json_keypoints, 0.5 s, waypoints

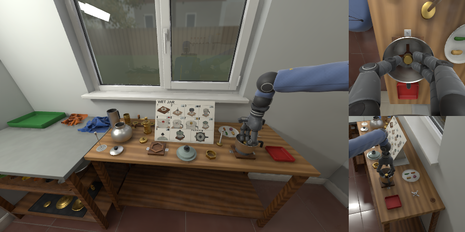R 597 -542 100, -1 0 -100, 94 -33 -1, 27, tips 0 -25 177, 15 24 178, -15 24 178. Base. Camera 144 -23 577, 86 -15 -49, -17 -98 0
{"arm": {"points": [597.8, -541.6, 219.9, 574.7, -534.1, 100.1, 618.7, -549.7, 99.7], "thumb": [0.0, -25.3, 176.5], "index": [15.2, 23.7, 177.8], "middle": [-15.2, 24.0, 177.8]}, "base": [0.0, 0.0, 0.000]}

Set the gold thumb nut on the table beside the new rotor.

{"arm": {"points": [598.1, -542.8, 216.7, 579.1, -536.5, 96.8, 614.9, -549.1, 96.5], "thumb": [0.0, -20.3, 176.5], "index": [15.2, 19.8, 177.8], "middle": [-15.2, 20.0, 177.8]}, "base": [-0.1, 0.5, 0.001]}
